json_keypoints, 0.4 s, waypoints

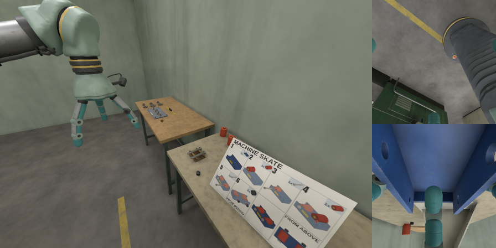R 86 -593 59, 54 22 -81, 2 96 28, 79, tips 0 -59 147, 50 36 147, 18 -11 127. L 462 178 462, 0 0 -100, 0 -100 0, 142, tips 0 82 147, 71 -41 147, -71 -41 147. Base. Camera 114 -15 646, 87 -10 -48, -12 -99 0
{"right": {"points": [20.9, -619.6, 156.8, 84.7, -640.3, 45.6, 86.6, -545.1, 73.2], "thumb": [0.0, -59.4, 147.0], "index": [50.4, 36.0, 147.4], "middle": [18.3, -11.0, 126.7]}, "left": {"points": [461.9, 177.8, 581.6, 461.6, 96.9, 461.5, 461.5, 259.0, 461.7], "thumb": [0.0, 82.0, 146.6], "index": [71.1, -41.1, 146.5], "middle": [-71.1, -41.1, 146.5]}, "base": [0.0, 0.0, 0.000]}

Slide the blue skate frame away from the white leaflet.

{"right": {"points": [-22.0, -543.2, 159.2, 41.7, -555.7, 49.9, 44.4, -475.6, 74.5], "thumb": [0.0, -26.4, 141.9], "index": [21.4, -4.0, 139.4], "middle": [18.1, -11.0, 126.8]}, "left": {"points": [461.6, 178.3, 581.7, 461.5, 97.3, 461.7, 461.5, 259.4, 461.8]}, "base": [0.5, 0.3, 0.000]}
